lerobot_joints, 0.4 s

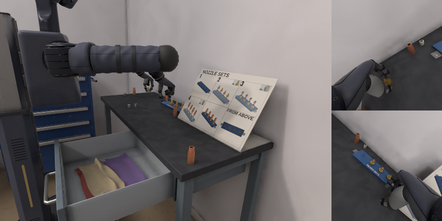R joints 93 28 -99 102 54 -72 78, 579 -47 889, 1 0 -100, 100 8 1, 17, tips 15 24 124, 15 69 125, 6 44 74, -10 40 66, -21 39 60. L joints 102 50 -118 82 71 -45 50, 669 338 864, 0 0 -100, -99 -11 0, 15, tips 14 -31 124, 24 -60 125, 6 -63 126, -10 -43 56, -22 -42 51. Torso joints 611. Base. Camera 4 -938 1147, 52 80 -30, 84 -54 3
{"right_j1.pos": 93.0, "right_j2.pos": 27.8, "right_j3.pos": -98.6, "right_j4.pos": 102.3, "right_j5.pos": 54.2, "right_j6.pos": -71.6, "right_j7.pos": 78.3, "right_grip.pos": 18, "right_thumb_x.pos": 14.9, "right_thumb_y.pos": 24.4, "right_thumb_z.pos": 124.1, "right_index_x.pos": 15.4, "right_index_y.pos": 69.4, "right_index_z.pos": 125.2, "right_middle_x.pos": 6.3, "right_middle_y.pos": 43.5, "right_middle_z.pos": 73.6, "right_ring_x.pos": -9.6, "right_ring_y.pos": 39.7, "right_ring_z.pos": 65.7, "right_little_x.pos": -21.5, "right_little_y.pos": 39.1, "right_little_z.pos": 59.7, "left_j1.pos": 101.6, "left_j2.pos": 49.9, "left_j3.pos": -117.6, "left_j4.pos": 81.9, "left_j5.pos": 71.3, "left_j6.pos": -45.0, "left_j7.pos": 50.3, "left_grip.pos": 16, "left_thumb_x.pos": 13.6, "left_thumb_y.pos": -31.1, "left_thumb_z.pos": 124.3, "left_index_x.pos": 23.6, "left_index_y.pos": -60.3, "left_index_z.pos": 124.6, "left_middle_x.pos": 6.1, "left_middle_y.pos": -62.9, "left_middle_z.pos": 125.5, "left_ring_x.pos": -10.3, "left_ring_y.pos": -42.6, "left_ring_z.pos": 56.0, "left_little_x.pos": -22.0, "left_little_y.pos": -41.9, "left_little_z.pos": 50.8, "t1.pos": 610.5, "forward.pos": 0.0, "left.pos": 0.0, "turn_left.pos": 0.0}

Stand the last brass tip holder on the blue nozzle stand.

{"right_j1.pos": 93.4, "right_j2.pos": 35.4, "right_j3.pos": -99.7, "right_j4.pos": 115.0, "right_j5.pos": 52.3, "right_j6.pos": -72.6, "right_j7.pos": 80.2, "right_grip.pos": 18, "right_thumb_x.pos": 14.3, "right_thumb_y.pos": 24.5, "right_thumb_z.pos": 124.2, "right_index_x.pos": 15.4, "right_index_y.pos": 69.1, "right_index_z.pos": 125.1, "right_middle_x.pos": 6.2, "right_middle_y.pos": 43.7, "right_middle_z.pos": 73.8, "right_ring_x.pos": -9.6, "right_ring_y.pos": 39.9, "right_ring_z.pos": 65.6, "right_little_x.pos": -21.3, "right_little_y.pos": 39.1, "right_little_z.pos": 59.8, "left_j1.pos": 99.6, "left_j2.pos": 41.0, "left_j3.pos": -115.2, "left_j4.pos": 81.6, "left_j5.pos": 71.4, "left_j6.pos": -44.1, "left_j7.pos": 49.7, "left_grip.pos": 1, "left_thumb_x.pos": 13.7, "left_thumb_y.pos": -43.3, "left_thumb_z.pos": 121.1, "left_index_x.pos": 23.2, "left_index_y.pos": -56.2, "left_index_z.pos": 123.6, "left_middle_x.pos": 5.7, "left_middle_y.pos": -56.0, "left_middle_z.pos": 122.8, "left_ring_x.pos": -10.6, "left_ring_y.pos": -42.1, "left_ring_z.pos": 55.9, "left_little_x.pos": -21.6, "left_little_y.pos": -41.9, "left_little_z.pos": 50.7, "t1.pos": 613.2, "forward.pos": 0.0, "left.pos": 0.0, "turn_left.pos": 0.0}
